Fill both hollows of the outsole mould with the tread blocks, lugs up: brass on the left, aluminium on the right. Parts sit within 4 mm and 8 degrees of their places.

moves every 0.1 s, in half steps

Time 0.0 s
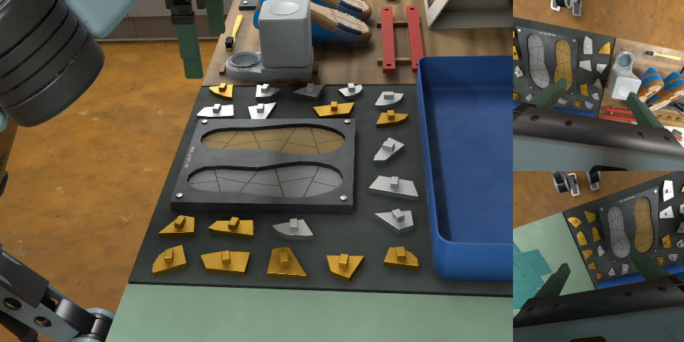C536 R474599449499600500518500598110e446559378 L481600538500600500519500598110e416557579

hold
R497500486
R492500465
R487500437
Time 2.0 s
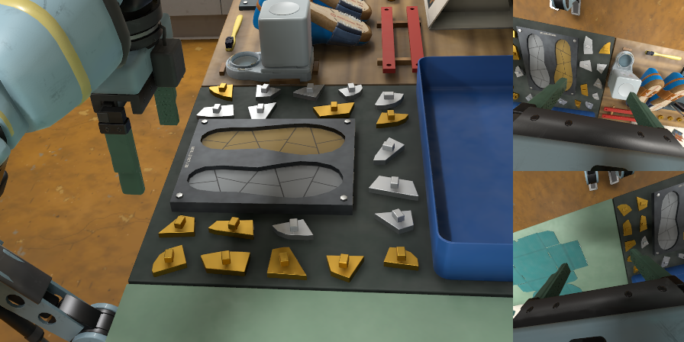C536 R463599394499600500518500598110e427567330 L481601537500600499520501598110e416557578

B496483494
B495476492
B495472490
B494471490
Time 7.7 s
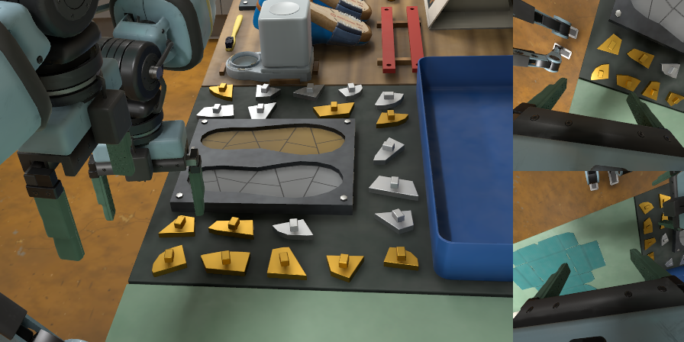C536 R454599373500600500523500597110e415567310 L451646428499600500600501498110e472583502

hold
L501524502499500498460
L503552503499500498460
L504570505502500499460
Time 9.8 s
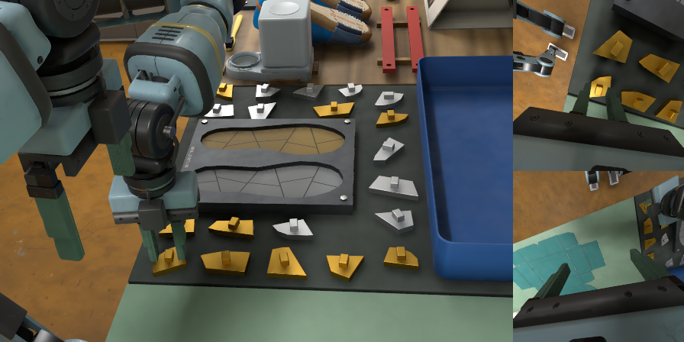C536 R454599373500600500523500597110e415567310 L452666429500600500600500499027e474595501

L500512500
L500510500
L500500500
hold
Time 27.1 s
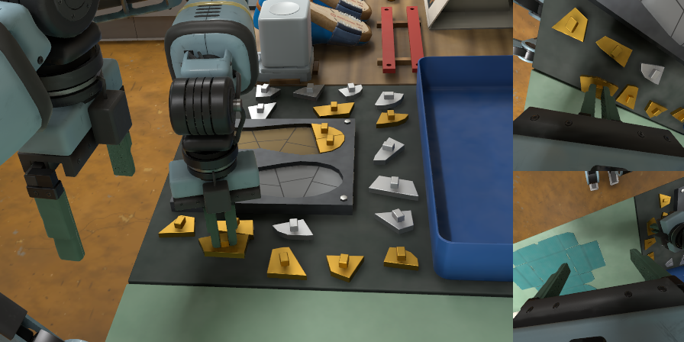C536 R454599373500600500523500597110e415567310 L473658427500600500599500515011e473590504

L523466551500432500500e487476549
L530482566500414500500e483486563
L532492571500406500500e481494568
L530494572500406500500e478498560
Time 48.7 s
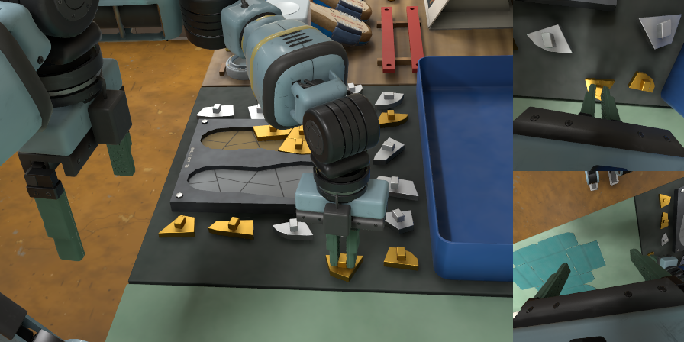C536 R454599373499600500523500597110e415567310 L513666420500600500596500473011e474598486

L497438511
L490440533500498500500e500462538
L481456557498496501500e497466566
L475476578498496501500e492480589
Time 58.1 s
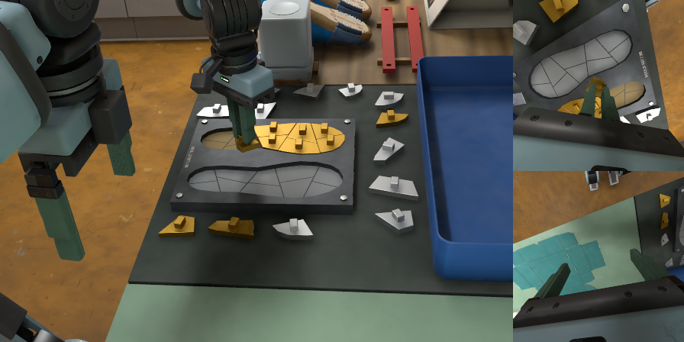C536 R454599373499600500523500597110e414566310 L478653483500600500426500567011e446589552

L433508571500412500500
L444506559501426502500
L458508546501446502500
L479520524500470500500
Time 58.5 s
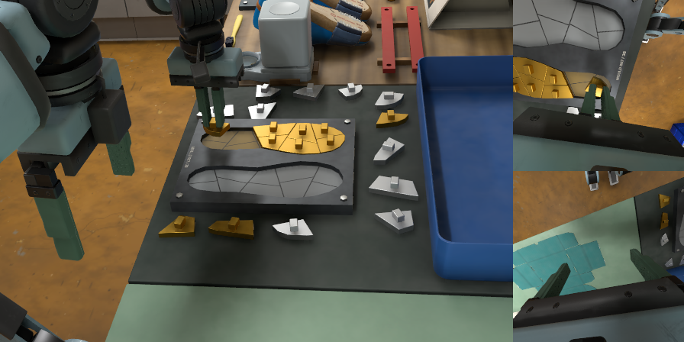C536 R453599373500600500523500597110e414566310 L466655496500600499402500519011e430594564

L494530508
L500522500
hold
L500500500
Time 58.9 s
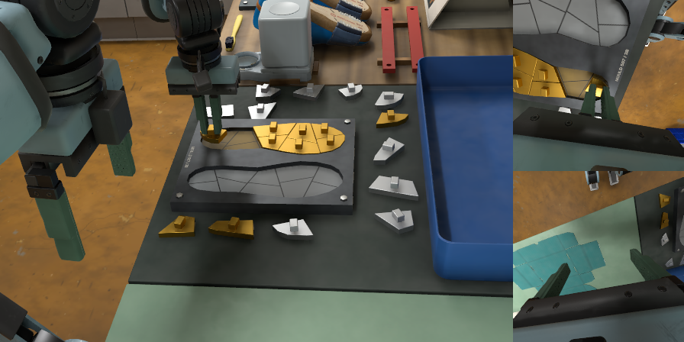C536 R454599373499600500523500597110e414566310 L465659497500600500401500514011e429595564

hold
L500500500
L502504499
L502506499
L500508500
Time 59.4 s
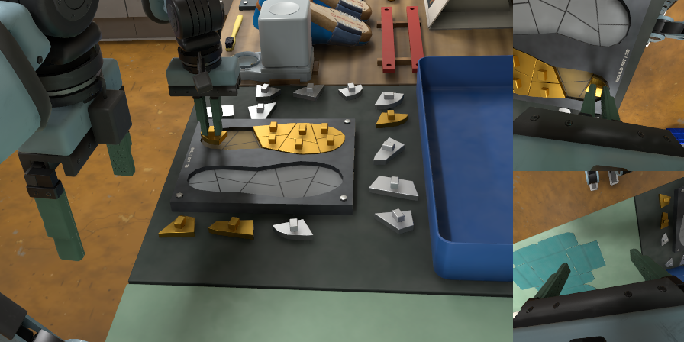C536 R454599373500600500523500597110e414566310 L465660497500600500401500514011e429596564

L500510500
L499510498
L497508497
L497508497
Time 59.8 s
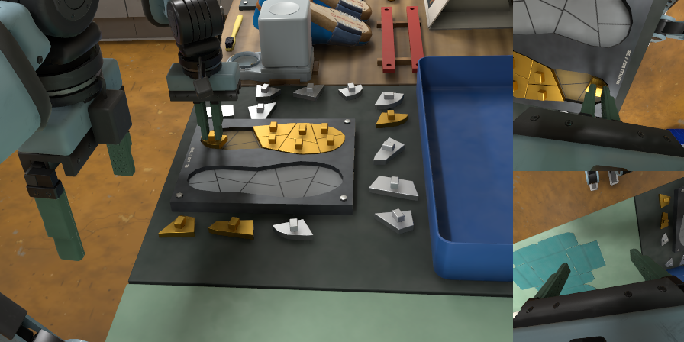C536 R454599373500600500523500597110e414566310 L465662496500600500401500514011e429596564

L497508499
hold
L500502500
hold
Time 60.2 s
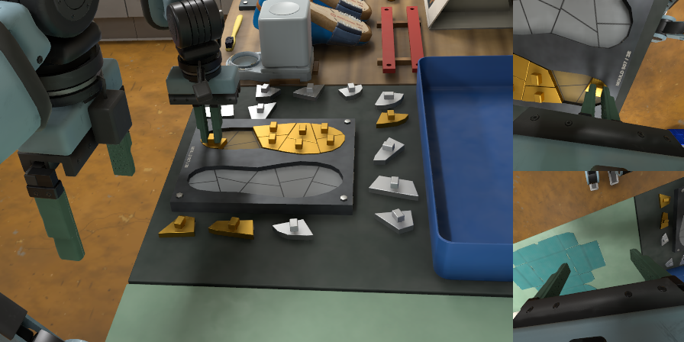C536 R454599373500600500523500597110e414566310 L465664496500600500401500514011e429596564

hold
L500500500500500500512
hold
hold
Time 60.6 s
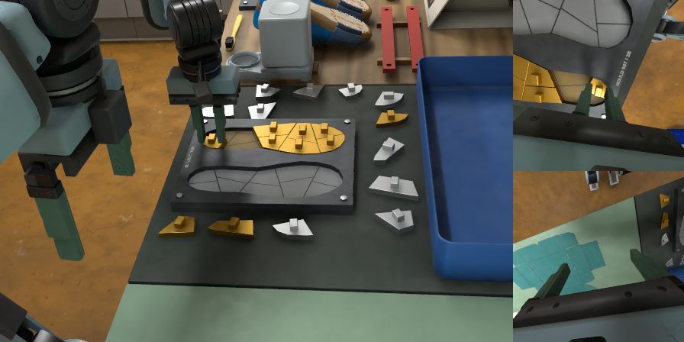C536 R454599373500600500523500597110e414566310 L465664496500600500401500514023e429596564

hold
L500494500
L500472500
L504456501
L525466504
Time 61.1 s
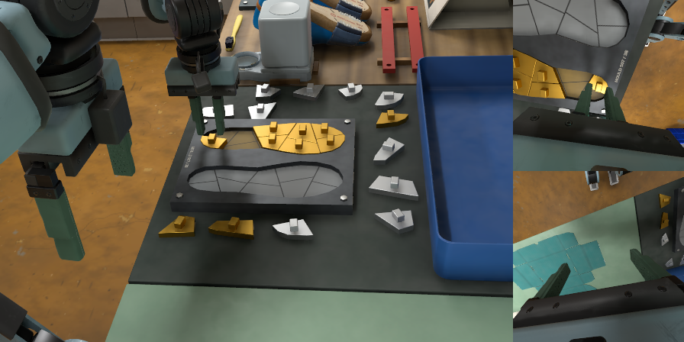C536 R454599373500600500523500597110e414566310 L465658496500600500401500514023e429595564

L551484508501498502500
L578492512e532484483
Re497496499 L594494515500498500500e539480477
Re502506499 L599496518499496498500
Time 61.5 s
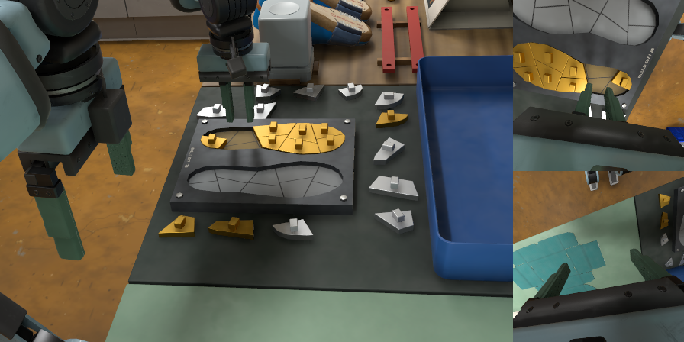C536 R454599373500600500523500597110e414566310 L481656499499600499401500513023e435592561

L599498518
L601500517500498500500
L602502516502498499500
L601506517501496497500e548490454
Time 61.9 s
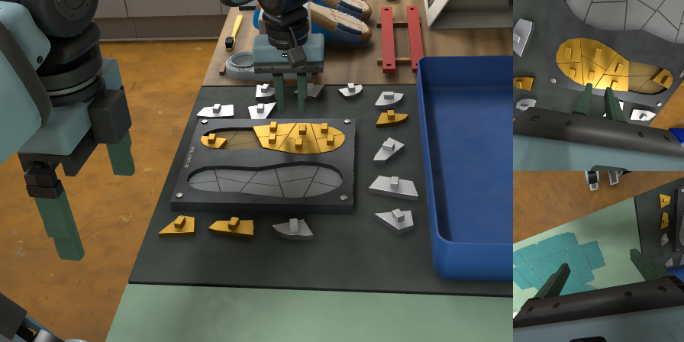C536 R454599373500600500523500597110e415567310 L503656502499600500401499511023e445591553

L601510517
L601512519499498498500
L599514518500498500500
L594516515
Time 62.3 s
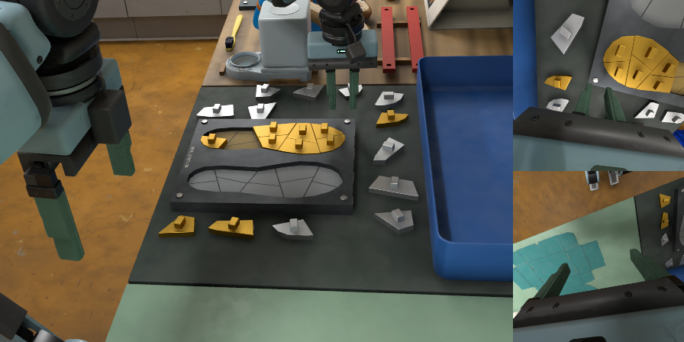C536 R454599373500600500523500597110e415567310 L525658506499600499400499509023e457591541

L589518514501498497500
L576518513
L561516511501498497500
L538510506
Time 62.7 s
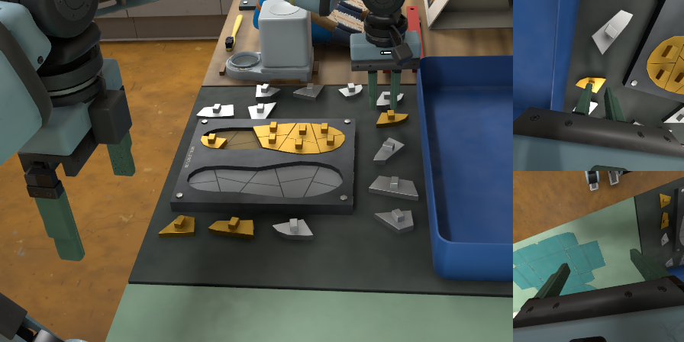C536 R454599373500600500523500597110e415567310 L541662508500600499400500507023e467596525

hold
hold
L499500503
hold
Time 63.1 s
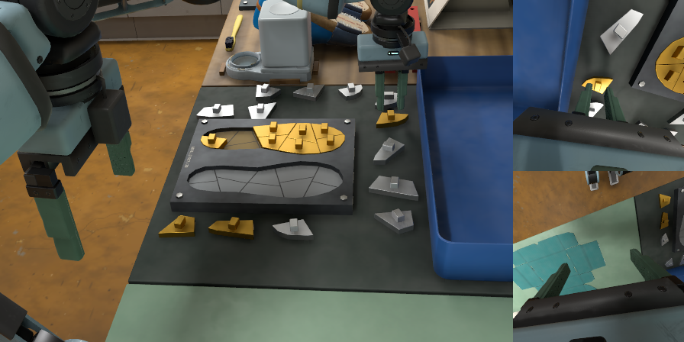C536 R453599373500600500523500597110e415567310 L543662509500600499400501507023e468597523

hold
L502512499
L502522499500498500500e507504489
L502524499
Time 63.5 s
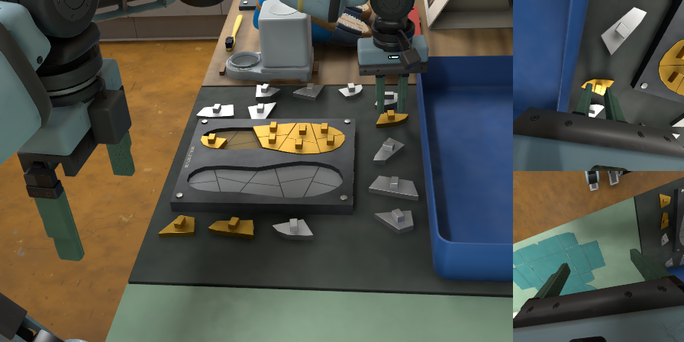C536 R454599373500600500523500597110e415567310 L543665509500600499400500507023e468598522

L502516499
hold
hold
hold
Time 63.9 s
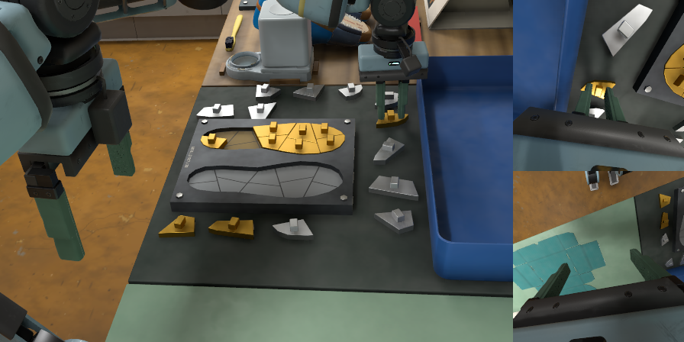C536 R454599373499600500523500597110e415567310 L544667509500600499400501506023e468598521

hold
L500500500500500500477
hold
hold
hold
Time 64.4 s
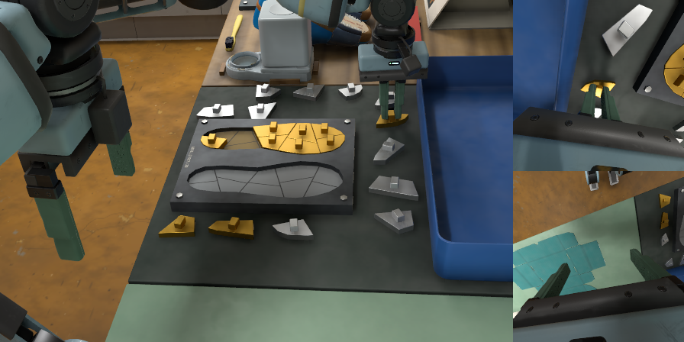C536 R454599373500600500523500597110e415567310 L544667509501600499400501506011e468598522

L500496500
L500472500
L496444499500504500500
L482438498500522500500
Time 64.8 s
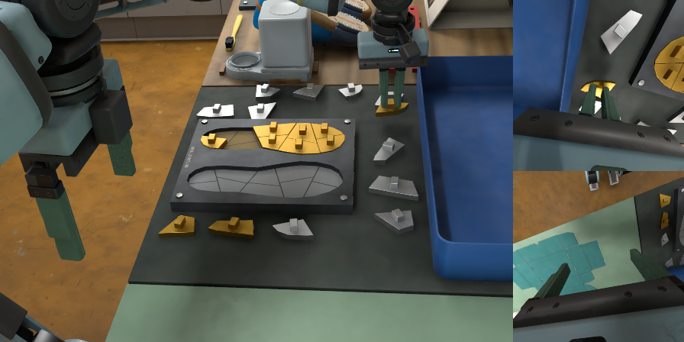C536 R454599373499600500523500597110e415567310 L543659509501600499400501510011e468596523

L463448498501544502500
L446468497501566502500
L433486495499584503500e459482566
L424494494499592503500e455488566
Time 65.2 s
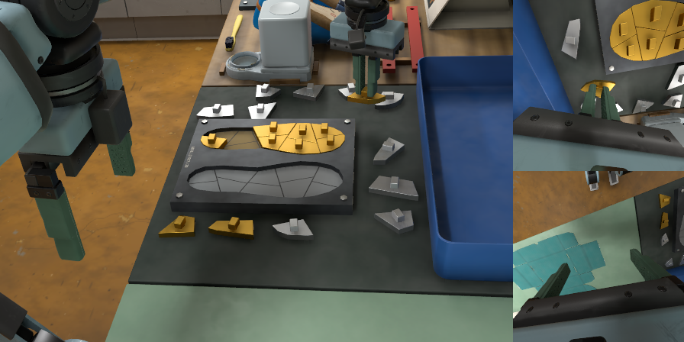C536 R454599373499600500523500597110e415567310 L530653508500600500419500559011e461590536

L423494492498594501500e455494561
L426494493500594500500e455500553
L424498494501594502500e458502546
L424498494501594502500e458504544
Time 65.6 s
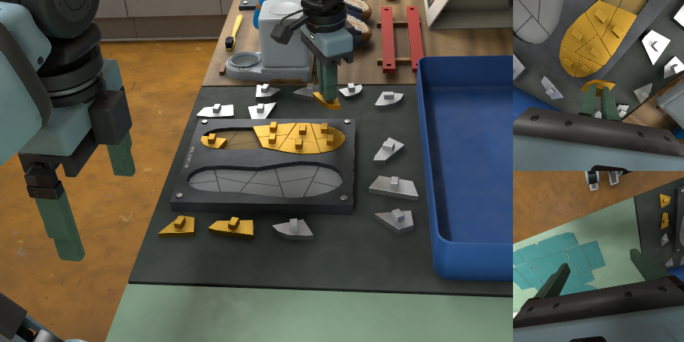C536 R454599373499600500523500597110e415567310 L514652506500600500478500598011e451590548

L424498494499592503500e458506539
L426500493499592503500e461506534
L426502493500594500500e459510535
L426502493500594500500e456508532
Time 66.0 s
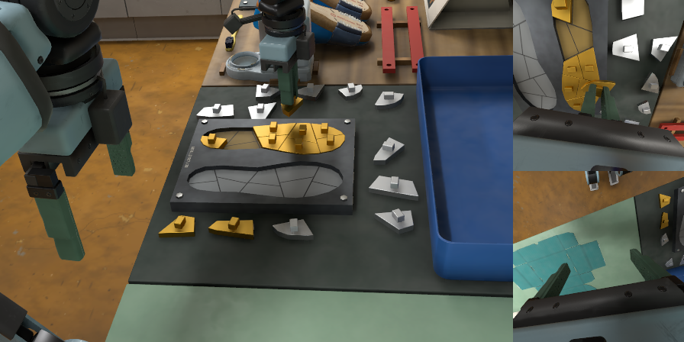C536 R454599373499600500523500597110e415567310 L497653505501600500547500588011e441591556

L424504494501592502500
L426504493499592503500
L426504493499594503500
L424506494501594502500
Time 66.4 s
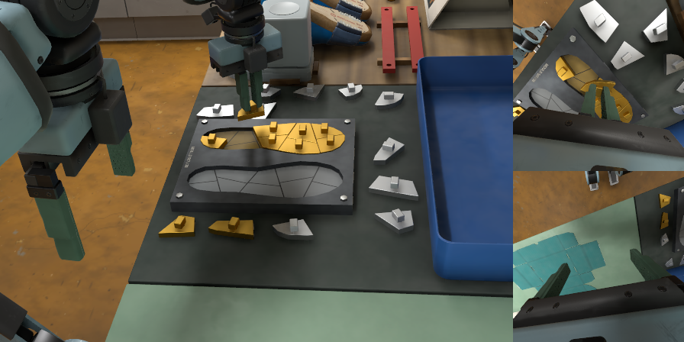C536 R454599373499600500523500597110e415567310 L481654504500600500593500537011e432594562

L426506493500590500500
L439506495498576501500
L456508496499556503500
L476520498501530502500
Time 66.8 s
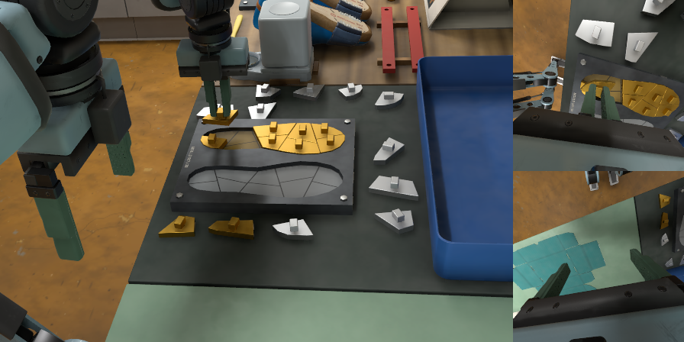C536 R453599373500600500523500597110e415567310 L469656503499600499599501487011e425596566

L493532498
L500524500
hold
hold
hold
